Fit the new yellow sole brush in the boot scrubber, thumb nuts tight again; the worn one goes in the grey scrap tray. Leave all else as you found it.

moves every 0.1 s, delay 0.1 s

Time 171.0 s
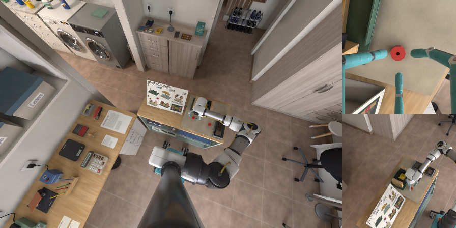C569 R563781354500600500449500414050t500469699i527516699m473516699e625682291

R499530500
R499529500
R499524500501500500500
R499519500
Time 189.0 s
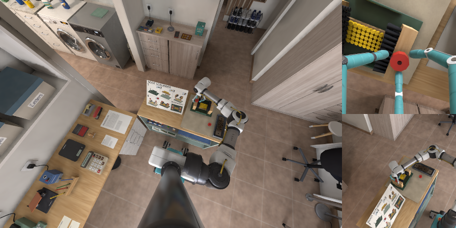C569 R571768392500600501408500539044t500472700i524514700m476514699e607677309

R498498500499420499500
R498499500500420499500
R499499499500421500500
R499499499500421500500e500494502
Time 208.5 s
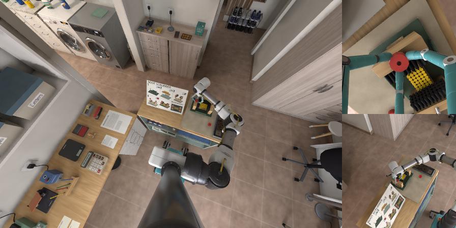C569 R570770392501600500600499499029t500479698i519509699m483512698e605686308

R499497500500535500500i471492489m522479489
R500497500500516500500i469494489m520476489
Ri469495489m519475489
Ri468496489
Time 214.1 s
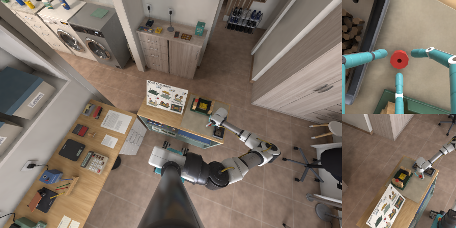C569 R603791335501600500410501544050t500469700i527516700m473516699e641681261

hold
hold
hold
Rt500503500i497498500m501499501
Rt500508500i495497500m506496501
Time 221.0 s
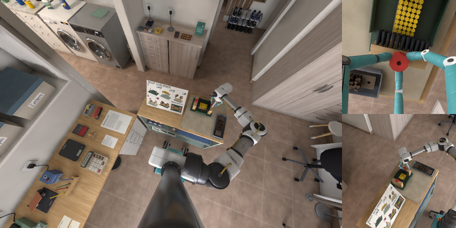C569 R610769378500600500568500574029t500479698i518511699m482510699e627675291

R499500500501581500500i474485489m527485489e500505499
R499500500500580500500
R499500500500580500500
R499500500500577500500e499506499
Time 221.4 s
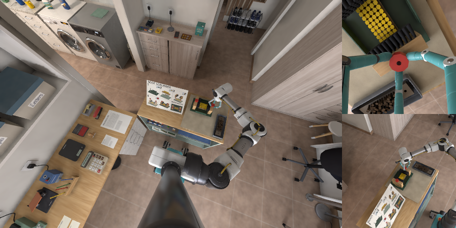C569 R610769379500600500600500499029t500479698i518511699m482510699e628676290

R499500500500558500500
hold
hold
hold
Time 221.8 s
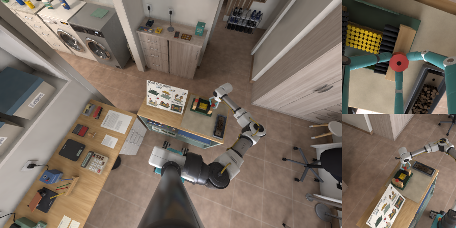C569 R610769378500600500583500445029t500479698i518511699m482510699e627677290

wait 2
Rt500515496i480488493m521488493
Rt500505499i493496498m507496498
R499500500500499500500t500499500i501500500m499500500
R499500500500495500500t500499500i501501500m499501500
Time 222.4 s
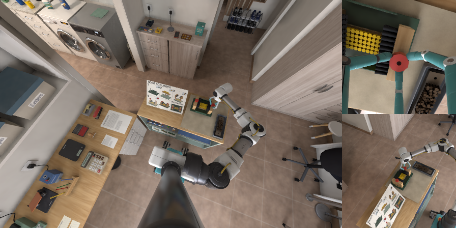C569 R610769378500600500582500442030t500479698i518511699m482511699e627677290

R499500500500475500500t500498500i502501500m499501500
R499500499500453500500t500498500i502501500m499501500
R499499499501435500500t500497500i503501500m498501500e501495501
R498498499501426500500i502501500
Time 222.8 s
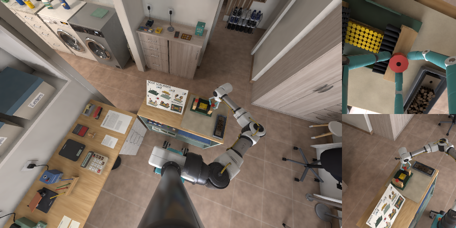C569 R610769378500600499591500459036t500476699i520513699m479512699e627678290

R498498499500423500500i502501500m498501500
R498498499500421499500t500499500i502501500m498501500
R499498499500421500500m498501500e500494502
R499498500500421500500t500498501
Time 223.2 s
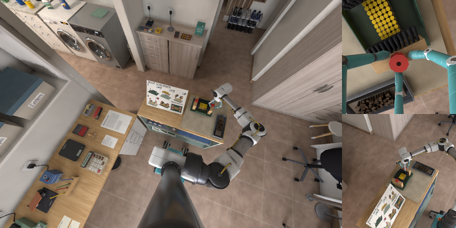C569 R610769378500600500594500535041t500474699i523514699m477513699e627676290

R499498499500421500500
R499498499500420500500e500495502
R498498499500420500500
R499498499500420500500
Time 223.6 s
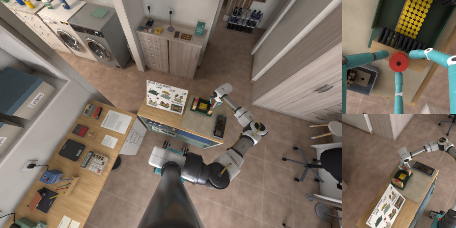C569 R610769378500600500538500593044t500472700i524514699m476514699e628674290

R499498499500421500500e499496503
R499498499500421500500
R499498500500421500500
R498498499500420500500e499496502
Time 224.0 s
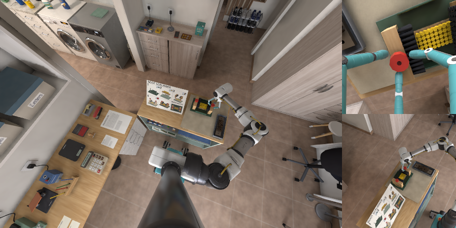C569 R610768378500600500457500590044t500472700i524514699m476514699e628673290

R498498499500420499500
R498498499500420499500
R498498500500420500500e499498501
R499498500500421500500
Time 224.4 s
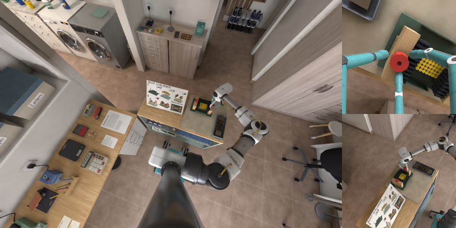C569 R610769378500600500404500529044t500472700i524514699m476514699e628672291

R499498500500421500500e499495503
R499499499500421500500
R498499499500420500500
R498498499500420500500
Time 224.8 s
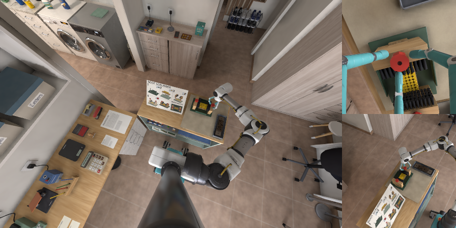C569 R610768378500600500414500449044t500472700i524514699m476514699e627670291

R498498499500420500500e499497502
R499498499500424500500
R499498499500444500500
R499498499501466500500
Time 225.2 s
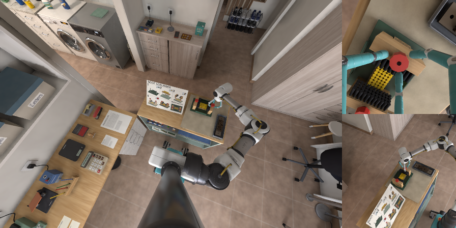C569 R610768378500600499480499402044t500472700i524514699m476514699e627669292

hold
R499499499
hold
hold
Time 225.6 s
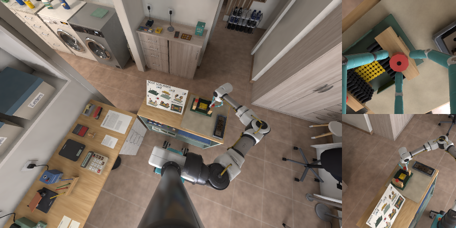C569 R610768378500600500509500400044t500472700i524514699m476514699e628669291

hold
Rt500503500i499499500m502499500
R499498499500501500500t500505500i497498500m504498500
R498498499500502500500t500505500m504498500
Rt500505500i497498500m504498500
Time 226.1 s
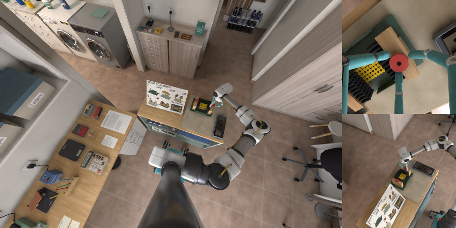C569 R610768378500600500509500400037t500476700i522513699m478512699e628669291

R498499499500503499500i497498500m503498500
R499499499500508499500t500501500i500499500m501499500
R499499499500527500500t500509497i490494497m511493496
R499499499500548500500t500518494i480489493m521488492e499502501
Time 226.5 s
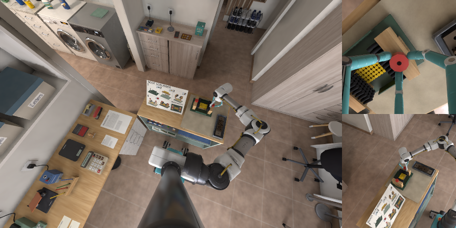C569 R610768378500600500504500400033t500478700i520511699m480512700e628669291

R499499499500565500500t500522492i473486490m527484489
R499498499500574500500
R499498499500577500500t500517494i478489492m521485491e499502501
R499498499500578500500t500514496i482491494m517487494
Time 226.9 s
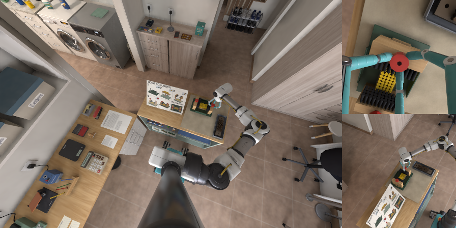C569 R610769378500600500443500418029t500480699i519510699m482512699e628670291

R499498499500579500500
R498498499500579500500i482491494e499504501
R498498499500579500500m517487493
R498498499500579500500
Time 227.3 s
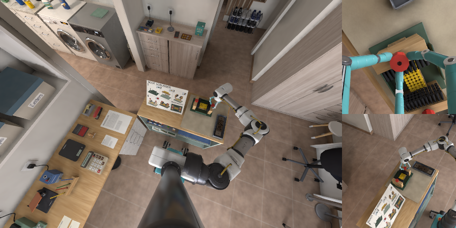C569 R610769378500600500401500485030t500480699i519511699m482511699e628671291

R498498499500579500500e500503499
R498498500500579500500
R498498500500579500500
R498498500500580500500e499504500
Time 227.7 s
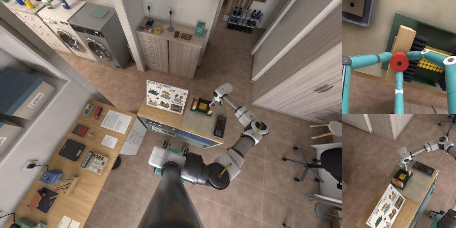C569 R610768378500600500422500563030t500480699i519511699m482511699e628672291

R499498500500580500500
R499498500500580500500t500516495i479491492m520486492
R499498500500579500500t500519494i476489491m522485491e499504501
R499498500500579499500t500521493i474488490m525483489
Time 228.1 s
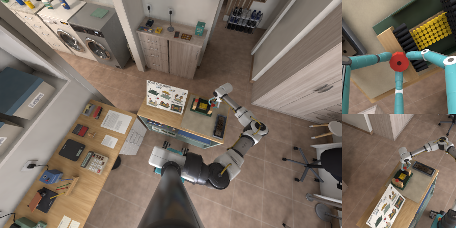C569 R610768378499600500494500600029t500479699i519510699m482511699e628673290

R499498500500579499500
R499498500500579499500e499504500
R499498500501579500500
R499498500501579500500
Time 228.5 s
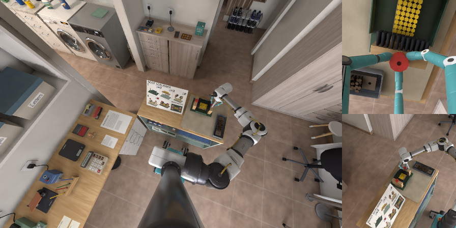C569 R610768378500600499569501572029t500480699i518511699m482510699e627674290

R499498499501579500500e500505500
R499498499500580500500
R499498499500580500500
R499498499500576500500e499505500
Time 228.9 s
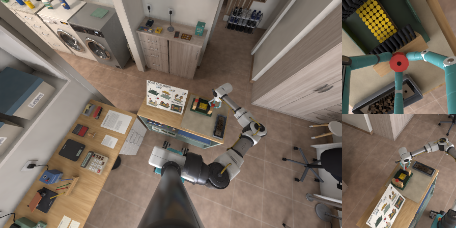C569 R610769378500600500600500498029t500480699i518511699m481510699e628676290

R499498499500556500500
R499498499500534500500
hold
hold
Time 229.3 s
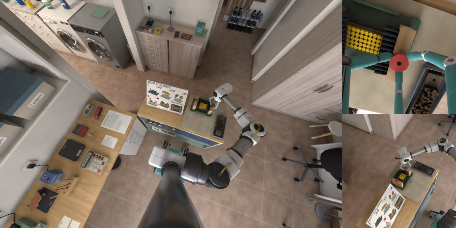C569 R610769378500600500583500444029t500480699i518511699m481510699e627677289

hold
Ri475486490
Rt500515495i481489493m520487492
R499498499500499499500t500505499i493496498m507496498
Rt500499500i500501500m499500500
R499498499500498500500t500499500i501501500m499501500
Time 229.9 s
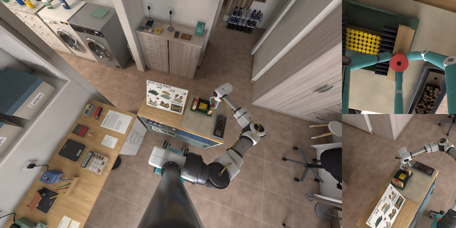C569 R610769378500600500581500442031t500479699i518511699m481511699e627677289

R499498499500494500500t500499500i501501500m499501500
R499499499500476500500t500499500i502501500m499501500
R499499499500454500500t500497500i503502500m497502500
R498499499500436500500t500497500e500496501
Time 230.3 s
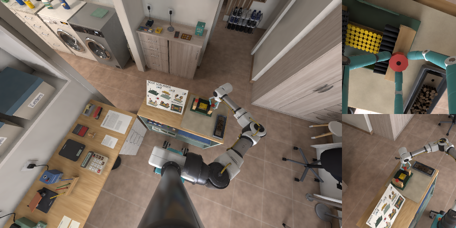C569 R610768378500600500588500452036t500476699i521512699m479512699e627677289

R498499499500426500500
R498498499500422500500t500498500
R499498499500421500500i501500500e500494502
R499498500500421500500m499501500
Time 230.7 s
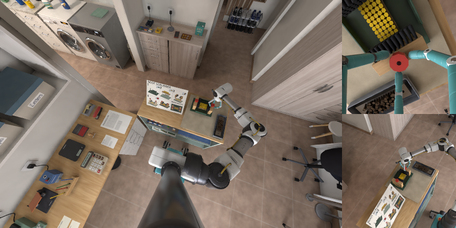C569 R610768378500600500597500525042t500473699i523514699m476513699e628676290

R499498500500421500500i501500500
R498499499500420500500e499496503
R498498499500420500500
R499498499500420500500
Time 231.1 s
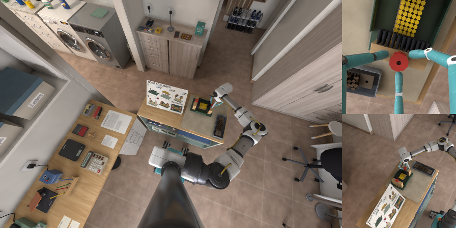C569 R610768378500600500547500588043t500472699i524514699m475514699e628674290

R499499499500421500500e499495503
R499499499500421500500
R499499499500421500500
R498498499500420500500
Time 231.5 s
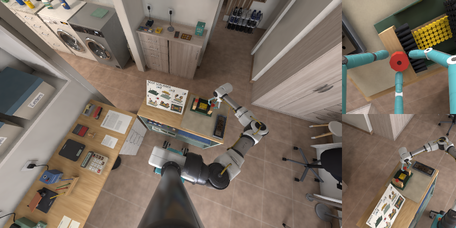C569 R610768378500600500467500594043t500472699i524514699m475514699e628673290

R498498499500420500500e499496502
R498498500500420499500
R499499500500420499500
R499499500500421500500e499498501
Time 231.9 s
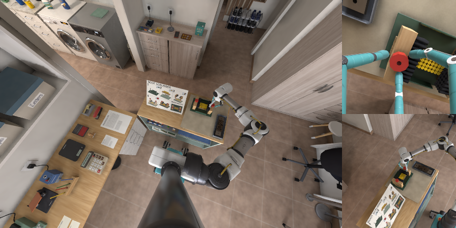C569 R610768378500600500408500539043t500472699i524514699m475514699e628672291

R499499499500421500500
R499498499500421500500e500496501
R498498499500420500500
R498498499500420500500
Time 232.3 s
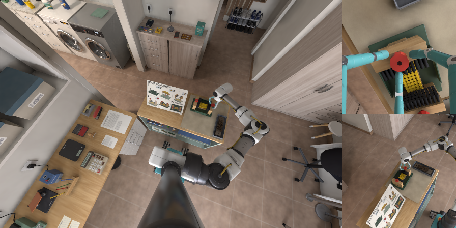C569 R610768378500600500409500458043t500472699i524514699m475514699e627671291

R498498499500420500500e500497500
R499499499500421500500
R499499499500424500500
R499499499500444500500
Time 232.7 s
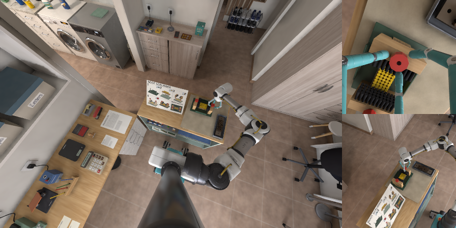C569 R610768378500600500470500405043t500472699i524514699m475514699e628670291

R498499500500466500500
hold
hold
R499498499
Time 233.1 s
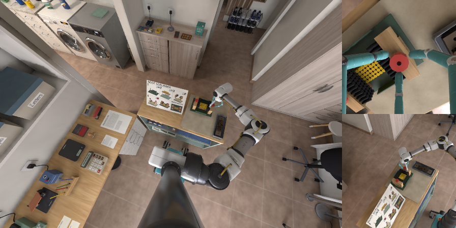C569 R610768378500600499508499400043t500472699i524514699m475514699e627670291

hold
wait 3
Rt500504500i497498500m504498500
R498499499500501500500
Rt500504500i497498500m504498500
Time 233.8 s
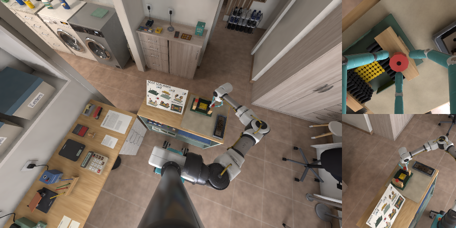C569 R610768378500600499509499400041t500473699i523513699m476514699e628670291

R498499499500502500500t500504500i497498500m504498500
R499499499500503500500t500503499i497498499m504498499
R499498499500508500500t500511497i486492496m514492496e499498502
R499498499500526500500t500519494i476487491m523486491
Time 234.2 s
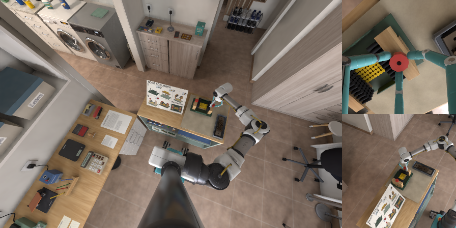C569 R610768378500600499507499400034t500477699i520511699m480512699e628670291

R499498499501548499500t500521493i474486490m526484489
R499498499501565499500e500501501
R499498499500574499500
R499498499500577500500
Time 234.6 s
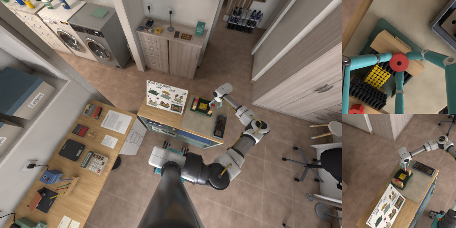C569 R610769378500600500470500405030t500479698i519510699m482512699e628670291

R499498499500579500500i474487489m524483489
R499498499500579500500e499504501
R499498499500579500500
R498498499500579500500
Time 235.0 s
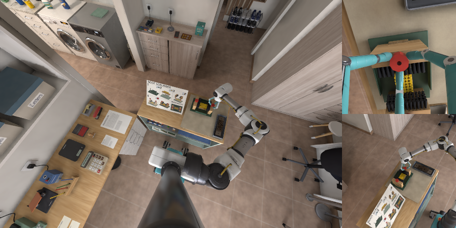C569 R610769378500600500410500456030t500479698i519510698m482512699e628671291

R498498499500579500500e499504501
R498498499500579500500
R498498500500579500500
R498498500500579499500e499504499
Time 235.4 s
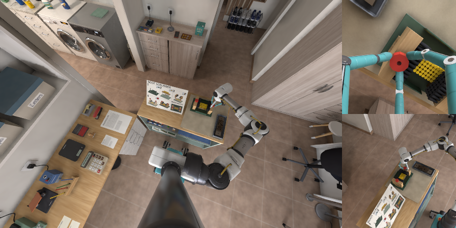C569 R610769378500600500407500536030t500479698i519510698m482511699e628672291

R499498500500580499500
R498498500500580499500e499502500
R499498500500580500500
R499498499501579500500i473488490m523483490
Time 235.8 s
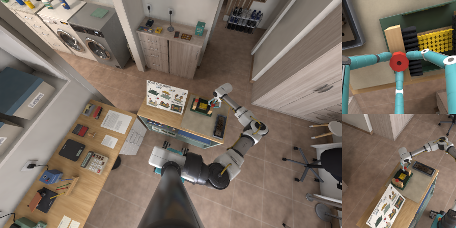C569 R610769378500600499464501593030t500479698i519510698m482511699e627673291

R499498500501579500500e500504499
R499498499500579500500
R499498500500579500500
R499498500500579500500e499504500
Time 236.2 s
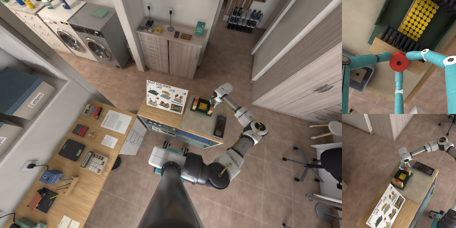C569 R610769378500600500544500590030t500479698i519510698m482511699e628674290

R499498500500579500500
R498498499500579500500
R498498499500579500500e499506500
R498498499500580499500
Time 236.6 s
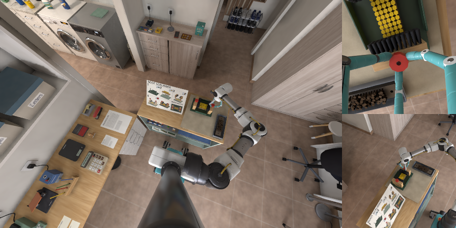C569 R610769378500600500596500529030t500479698i518510698m481511699e627675290

R499498499500576499500
R498498499500557499500e499503500
hold
hold
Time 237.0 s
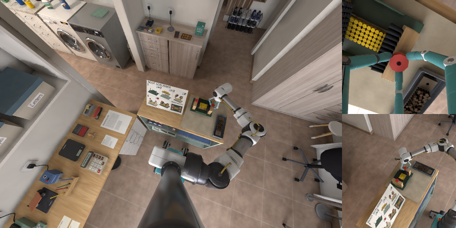C569 R610769378500600499588500453030t500479698i518511698m481511699e627677290

hold
hold
hold
Rt500514496i480490493m519487493
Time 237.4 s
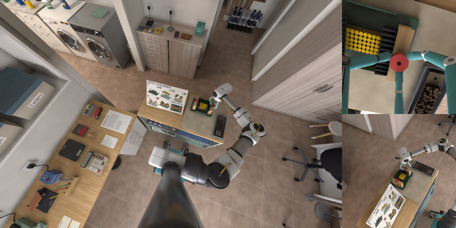C569 R610769378500600500581500442030t500479698i518511698m481511699e627677290

R499498499500499500500t500505499i493497498m506496498
Rt500499500i501500500m499500500
R499498499500495500500t500499500i501501500m499500500
R499499499500476500500t500498500i501501500m499500500
R499499499500453500500t500498500i501501500m498501500
R499499499500435500500t500498500i502501500m498502500e500496501
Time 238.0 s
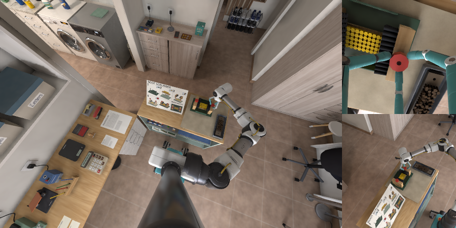C569 R610769378500600499585500447035t500476699i520512699m479512699e627677290

R498499499500426500500i502501500m498502500
R498498499500423500500t500498500i502501500m498501500
R499498499500421500500t500498500i502501500e500495502
R499498500500421500500
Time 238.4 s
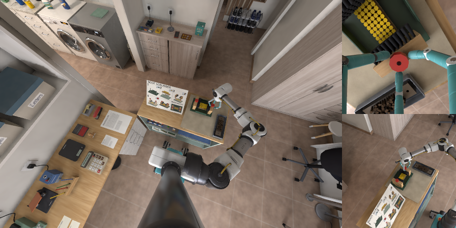C569 R610769378500600500599500515040t500474699i523513699m477514699e627676290

R499499500500420500500t500499500
R498499499500421500500e500495502
R498499499500420500500
R499498499500421500500
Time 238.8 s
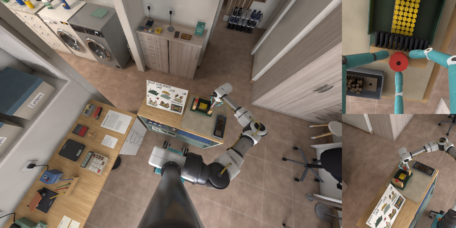C569 R610769378500600500556500583043t500472699i524514699m476514699e628674290

R499498499500420500500e499497503
R499498499500421500500
R499498499500420500500
R498499499500421500500e499496503
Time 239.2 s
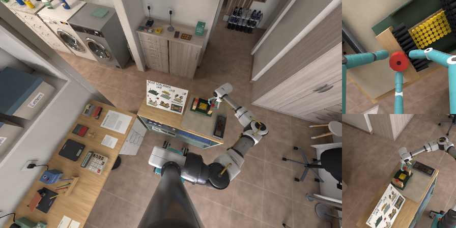C569 R610769378500600500476500597043t500472699i524514699m476514699e628673290

R499499499500420499500
R499499500500420499500
R499498500500420499500e499496502
R498498500500421500500
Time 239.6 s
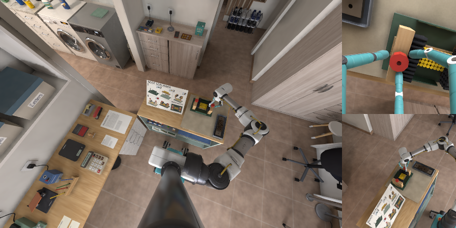C569 R610769378500600500412500548043t500472699i524514699m476514699e628672291

R498498499500421500500
R498499499500421500500e499497502
R499499499500420500500
R499499499500420500500
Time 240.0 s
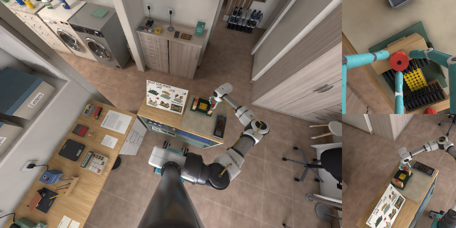C569 R610768378500600500405500468043t500472699i524514699m476514699e628671291

R498498499500420500500e499497502
R498498499500421500500
R498498499500424500500
R499498499500444500500
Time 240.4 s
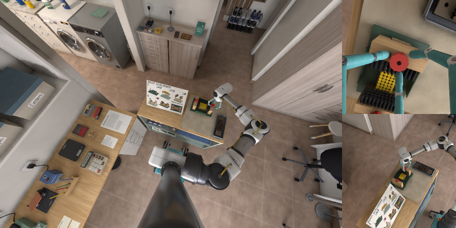C569 R610769378500600499460499408043t500472699i524514699m476514699e627670291

R499499499501466500500
hold
hold
R499498499500498499500
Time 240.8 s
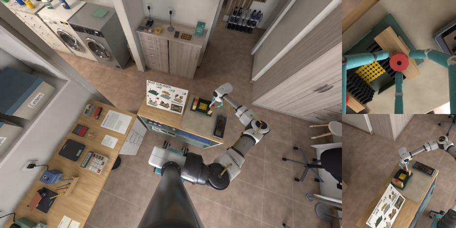C569 R610769378500600500508500400043t500472699i524514699m476514699e628670291

hold
hold
R499499500500501500500t500501500i499499500m502499500
Rt500504500i497498500m504498500
